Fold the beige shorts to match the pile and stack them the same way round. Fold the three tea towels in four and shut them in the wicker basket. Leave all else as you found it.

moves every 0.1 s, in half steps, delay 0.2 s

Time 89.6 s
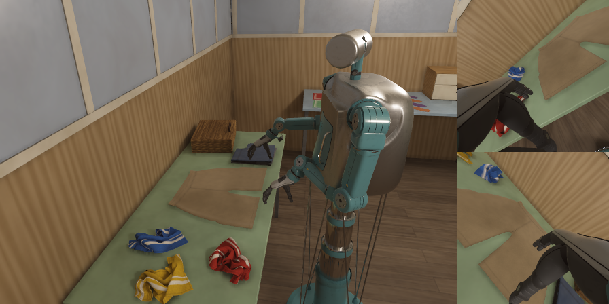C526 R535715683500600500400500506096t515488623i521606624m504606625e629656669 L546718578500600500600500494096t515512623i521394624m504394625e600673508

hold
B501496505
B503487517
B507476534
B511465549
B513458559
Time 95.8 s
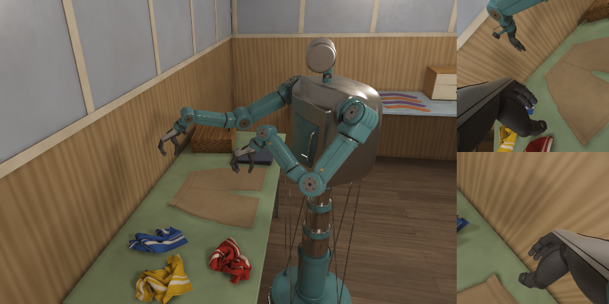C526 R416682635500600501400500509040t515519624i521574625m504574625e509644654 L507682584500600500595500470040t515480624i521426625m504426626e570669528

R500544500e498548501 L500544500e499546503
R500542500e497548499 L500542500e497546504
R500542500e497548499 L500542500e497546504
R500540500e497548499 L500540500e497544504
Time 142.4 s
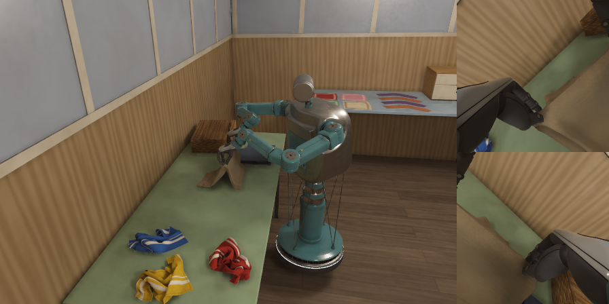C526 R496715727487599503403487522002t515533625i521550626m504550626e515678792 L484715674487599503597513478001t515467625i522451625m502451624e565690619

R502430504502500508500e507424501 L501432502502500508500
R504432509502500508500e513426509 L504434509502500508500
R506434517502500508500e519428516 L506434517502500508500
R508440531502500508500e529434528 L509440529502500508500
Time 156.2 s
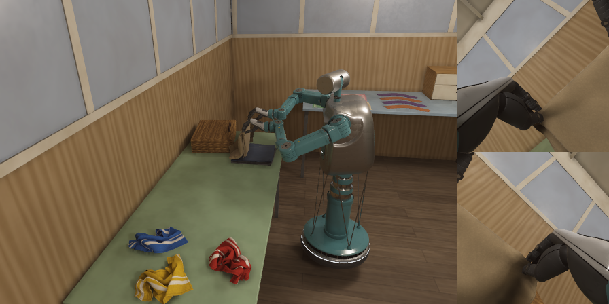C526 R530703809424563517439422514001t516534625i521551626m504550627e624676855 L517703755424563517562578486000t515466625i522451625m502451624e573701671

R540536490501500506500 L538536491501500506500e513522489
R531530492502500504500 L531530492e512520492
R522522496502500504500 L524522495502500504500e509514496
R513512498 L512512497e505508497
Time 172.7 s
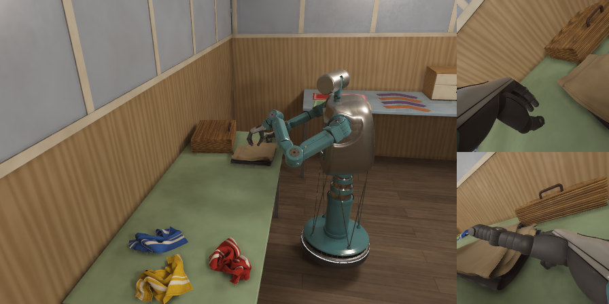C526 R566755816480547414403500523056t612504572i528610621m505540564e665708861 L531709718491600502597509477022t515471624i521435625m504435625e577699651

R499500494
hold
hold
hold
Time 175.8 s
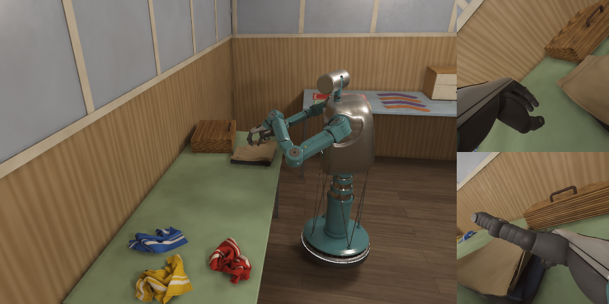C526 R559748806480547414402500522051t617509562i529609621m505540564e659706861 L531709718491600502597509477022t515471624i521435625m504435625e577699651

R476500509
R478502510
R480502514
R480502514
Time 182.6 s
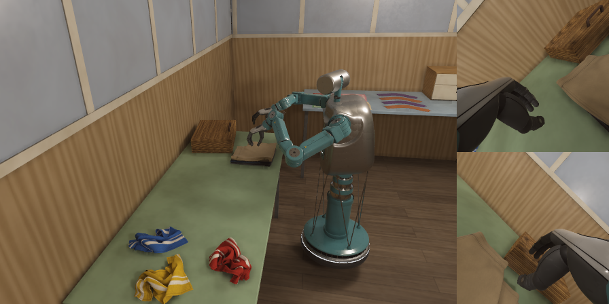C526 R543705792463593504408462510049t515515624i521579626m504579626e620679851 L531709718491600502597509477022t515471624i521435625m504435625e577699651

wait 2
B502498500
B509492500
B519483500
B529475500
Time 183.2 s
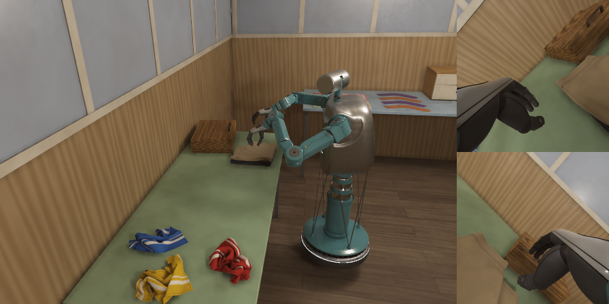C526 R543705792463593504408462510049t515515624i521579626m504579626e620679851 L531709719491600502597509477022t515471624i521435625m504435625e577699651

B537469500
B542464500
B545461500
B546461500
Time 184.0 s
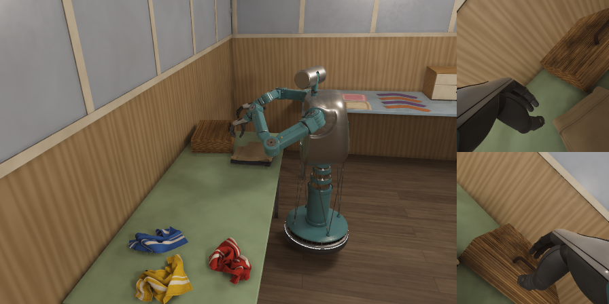C526 R515706828463593504408463510049t515515624i521579626m504579626e594679885 L503709755491600502597509477022t515471624i521435625m504435625e551699685

B516486500
B506494500
hold
hold
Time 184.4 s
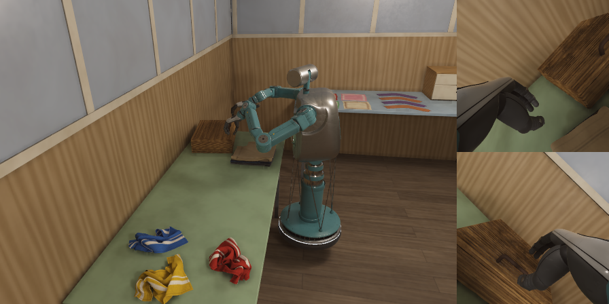C526 R507706839463593504408463510049t515515624i521579626m504579626e585679898 L495709766492600502597509477022t515471624i521435625m504435625e542699698

hold
hold
hold
hold
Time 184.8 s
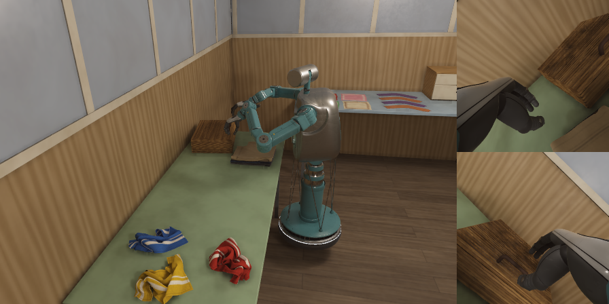C526 R508705839463593504408463510049t515515624i521579626m504579626e585679898 L496709766491600502597509477022t515471624i521435625m504435625e542699698

R494506501501500502500t500503500i500497500m500497500
R487516504500500504500t500505500i500495500m500495500
R479524508501500506500t500505500i500495500m500495500
R473528509502498508500t500505500i500494500m500495500
R471532509501498511500t500504500i500495500m500495500
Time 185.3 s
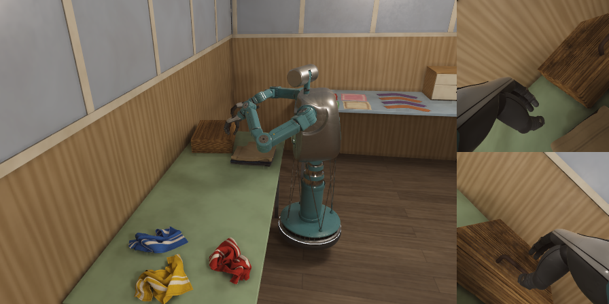C526 R506707839461592504409461510043t516518624i521576626m504576626e585680898 L496709766491600502597509477022t515471624i521435625m504435625e542699698

R471532509501500511500t499500500i500498500m500499500
R473534509501500506500t500509498i500493498m500496499
R474536506500500504500t500501500i500499500m500499500
R475538503t500506499i500495499m500497499
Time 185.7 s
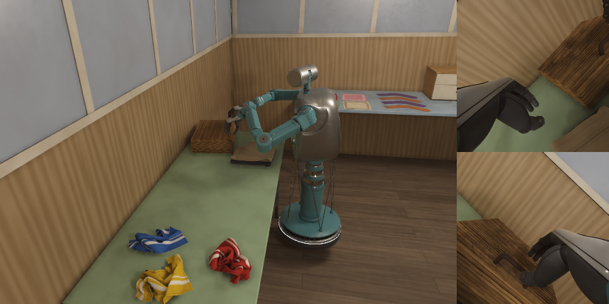C526 R499714841455589505411455509035t515521624i521571626m504572626e585685898 L496709766491600502597509477022t515471624i521435625m504435625e542699698

R479540501t500498501i500502501m500501500e497516493
R483532502e495510494
R487522502e497508495
R494512501t500499500
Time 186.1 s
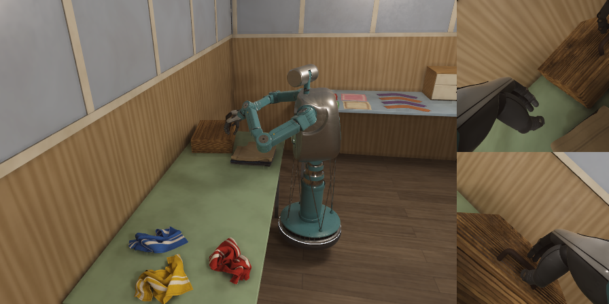C526 R494722842454589504412453509029t515525624i521568625m505570625e585689896 L496709766491600502597509477022t515471624i521435625m504435625e542699698

hold
hold
hold
Rt500505500i500494500m500496500
hold
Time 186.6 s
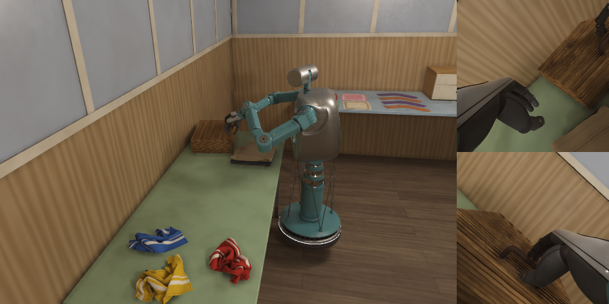C526 R493724842454589504412453509032t515524624i521570626m504571625e584691895 L496709766491600502597509477022t515471624i521435625m504435625e542699698

Ri500493499m500496500
Rt500504500i500493499m500496500
Rt500504500i500494500m500496500
Rm500496500
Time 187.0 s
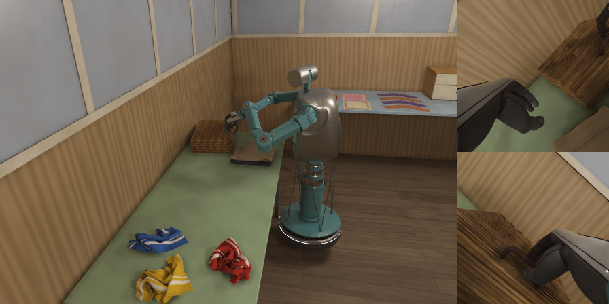C526 R493724842454589504412453509022t515528624i521563625m505567625e584691895 L496709766491600502597509477022t515471624i521435625m504435625e542699698

Rt500504500i500496500m500496500
Rt500504500i500494500m500496500
Rt500504500m500496500
Rt499504500i500500499m500496500
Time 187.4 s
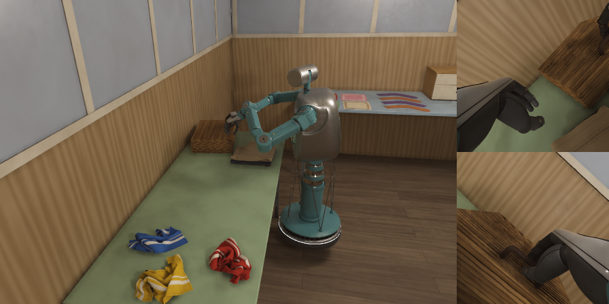C526 R493724842454588504412453509012t516532624i521558626m505562625e584691895 L496709766491600502597509477022t515471624i521435625m504435625e542699698

Rt499504500i500501499m500495500
Rt499500500
Rt500499500
Rt501507498i499495499m500499499
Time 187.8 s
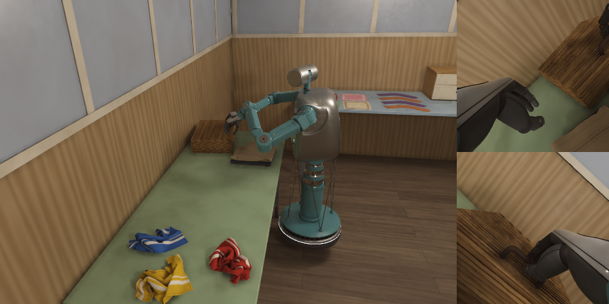C526 R493724842454589504412454509006t515536625i521558625m505557625e584691895 L496709766491600502597509477022t515471624i521435625m504435625e542699698

Rt502514496i499491497m500497498
Rt502519493i499488495m500495497
Rm500494497
Ri499488495m500494497
Rt501509496i499489496
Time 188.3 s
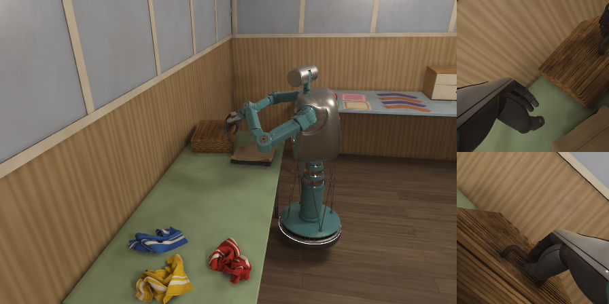C526 R493724842454589504412453509000t516542623i521555625m504555624e584691895 L496709766491600502597509477022t515471624i521435625m504435625e542699698

hold
Ri500488496
Rt501509497m500499500
hold
hold
Rt501511496m500498499
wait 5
R500490500
R496480500501498497500
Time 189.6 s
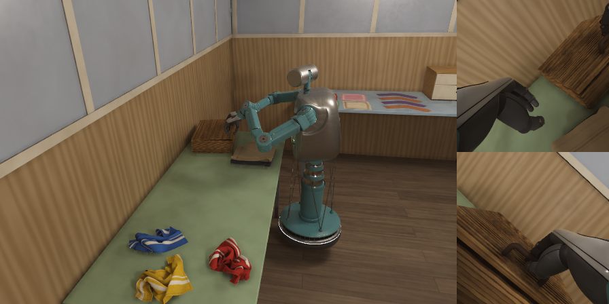C526 R493724842454589504412454509000t516544622i522553625m504552623e584691895 L496709766491600502597509477022t515471624i521435625m504435625e542699698

R494468501500498496500
R491462500499500494500
R489460501501500493500
R487458500500500491500
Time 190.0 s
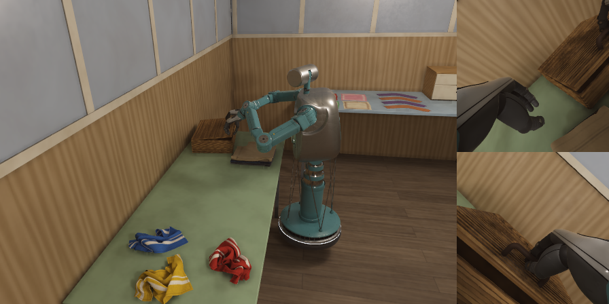C526 R492721842455589504411455508000t515544623i522553625m504552623e583688895 L496709766491600502597509477022t515471624i521435625m504435625e542699698

R485456501498500492500t500510496
R485458501499500494500e486466494
R483460502501500493500
R481462502500498491500
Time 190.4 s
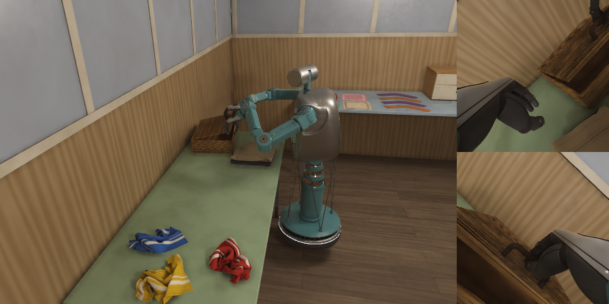C526 R489711843461592504408461509000t515544623i522552624m504551623e580683894 L496709766491600502597509477022t515471624i521435625m504435625e542699698

R481462502498498492500
R479462501498500492500
R477462502498500492500
R477466502499500494500
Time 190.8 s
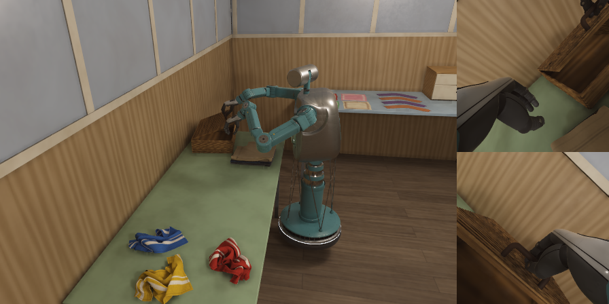C526 R486703843467594503406467508000t515544622i522552624m504551623e577676891 L496709766491600502597509477022t515471624i521435625m504435625e542699698

R481472502500500496500
R487480500500500496500t502513495
R493488499
hold
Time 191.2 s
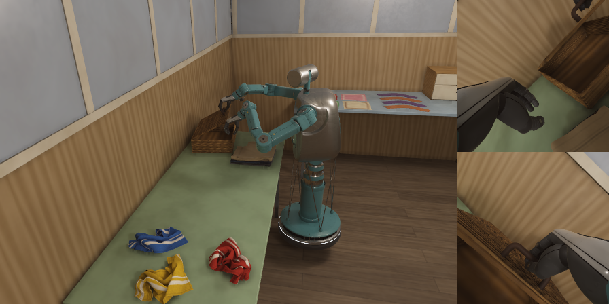C526 R481697843471596503405471509000t515544622i522552624m504551623e574672887 L496709766491600502597509477022t515471624i521435625m504435625e542699698

hold
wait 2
R494494501499500498500
R487486502500500496500
R479478501501500493500
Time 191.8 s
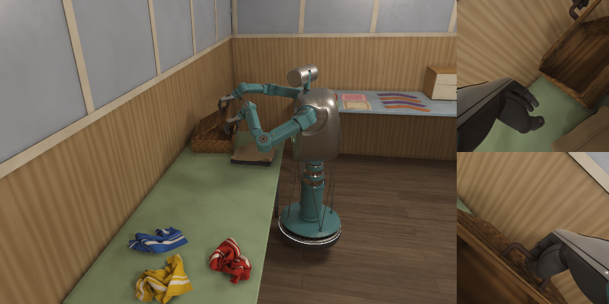C526 R481696843472596503404472509000t515544622i522552624m504551623e573671886 L496709766491600502597509477022t515471624i521435625m504435625e542699698

R472474502500500491500
R470472503497502490500
R469470504498502492500
R467472505500500491500
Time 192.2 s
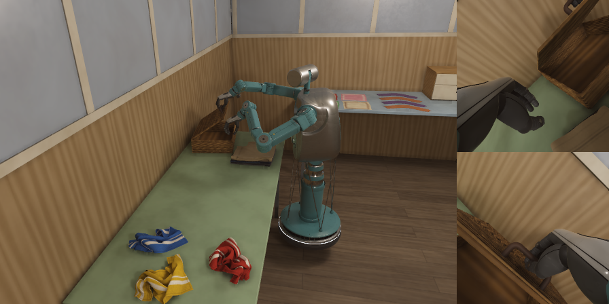C526 R477692844477597503403477509000t515544622i522552624m504551623e570668882 L496709766491600502597509477022t515471624i521435625m504435625e542699698

R469474504500500491500
R474478501499500494500
R481484502500500496500i498491496
R490492503
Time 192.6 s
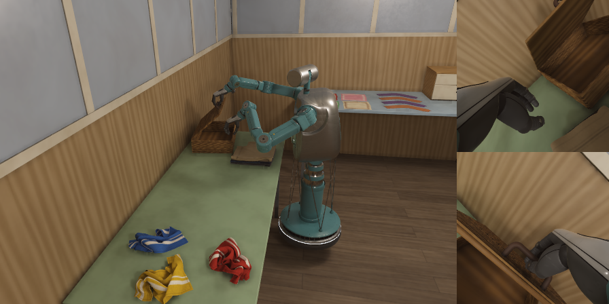C526 R470686845484599502402484510000t515545622i522552624m504552623e565663872 L496709766491600502597509477022t515471624i521435625m504435625e542699698

hold
hold
R500500500
hold
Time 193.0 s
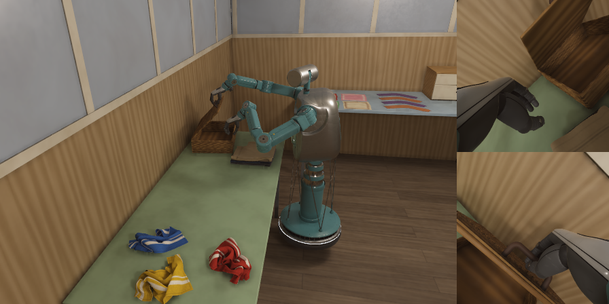C526 R468684845486599502401486509000t514545622i520552624m504552623e564660867 L496709766491600502597509477022t515471624i521435625m504435625e542699698

hold
hold
hold
R502500499
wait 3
R502500499
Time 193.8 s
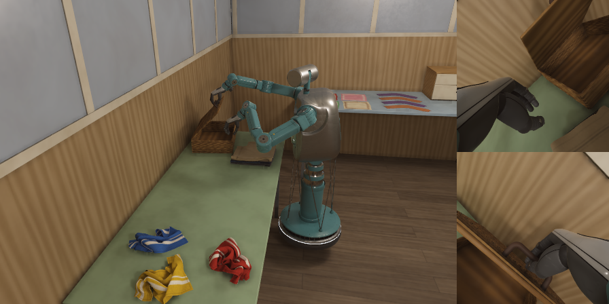C526 R468684845486599502401486510000t514545622i520553624m504552623e564661868 L496709766491600502597509477022t515471624i521435625m504435625e542699698

R504502498
R506504499498500501500
R506504499499500503500
R506504499
R504504500
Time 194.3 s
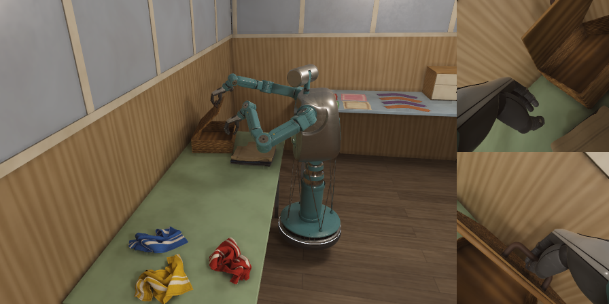C526 R469685845485599501402485510000t514545622i520553624m504552623e564661869 L496709766491600502597509477022t515471624i521435625m504435625e542699698

R503502501
hold
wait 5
L500502509501500506500t500506500i500494500m500494500
L500504518504502513500t500512500i500488500m500488500
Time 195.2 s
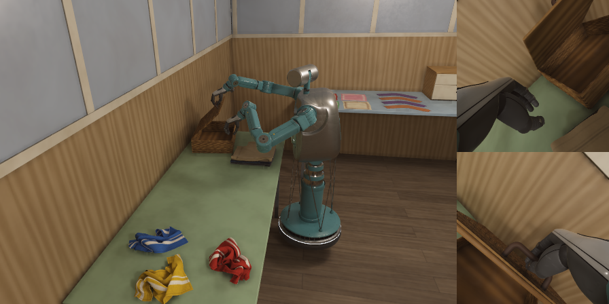C526 R470685844485599501402485510000t514545622i520553624m504552623e565662871 L496709766491600502597509477022t515471624i521435625m504435625e542699698

L500506529509504523500t500517500i500484500m500483500
L500506533509504529500t500519500i500482500m500482500
L500510538508504531500t500519500i500482500m500482500
L499510540511504532500t500519500i500482500m500482500
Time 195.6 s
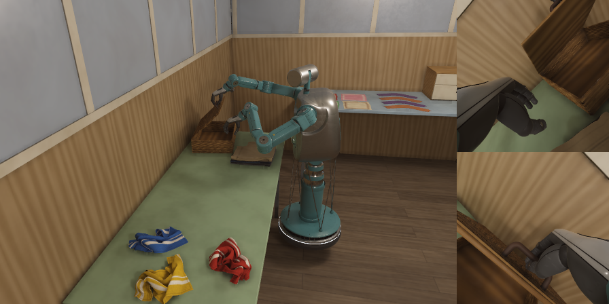C526 R470685845485599501402485510000t514545622i520553624m504552623e565662871 L495710769482598505595519477042t515481624i521424625m504424625e543702698

L499510540511504532500t500517499i500483499m500482499
L501510539511506532500t500514499i500487499m500486500
L501510539511506532500
L498510538511504532500
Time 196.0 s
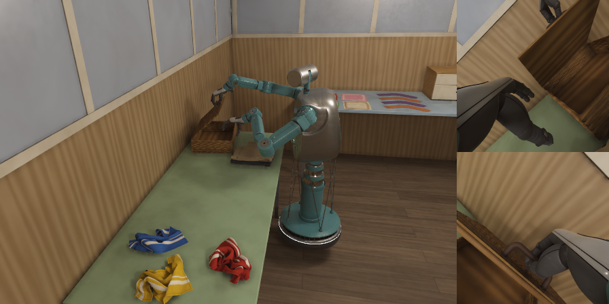C526 R470685844485599501402485510000t514545622i520553624m504552623e565662871 L494711778460591513588542476088t515504624i521402625m504402626e545708699

L498510538509504533500e516528510
L498510538508504531500t500501500
L498510537510504531500
L497512535511504532500
